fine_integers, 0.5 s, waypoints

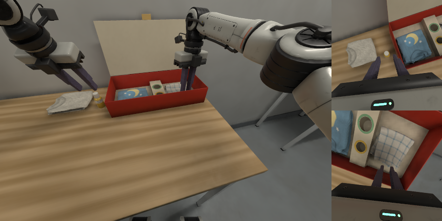R 606 -95 881, -5 4 -100, 46 -89 -6, 23. L 526 305 946, 42 3 -90, 7 -100 0, 47. Base. Head 0 43. Camera 153 0 1169, 73 0 -68, 0 -100 0
60645,-9505,88082,-30038,-7351,667,2265,52645,30477,94612,-30501,-1119,-6814,4719,0,0,0,-8,7493

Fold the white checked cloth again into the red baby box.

60031,-4851,87702,-29783,-4978,645,2765,52642,30482,94592,-30503,-1119,-6814,4719,-6,-1,0,-6,7491
